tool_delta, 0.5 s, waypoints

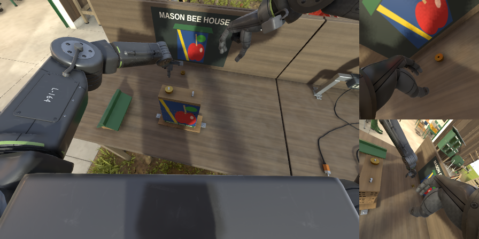R 152 252 362, 0 100 0, -63 0 77, 40, tips 13 13 104, 20 66 105, 5 66 105, -8 34 56, -18 33 50. L -55 509 570, -1 100 0, -6 0 -100, 40, tips 13 -13 104, 20 -66 105, 5 -66 105, -8 -34 56, -18 -33 50. Base. Camera 564, 0 88 48, 100 0 0

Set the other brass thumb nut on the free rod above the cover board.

R500502501500500500501t500500500i501500500m500500500r500500500l500500499 L499499501500500500500t500500500i500500500m500500500r500499500l501500500 B547580383
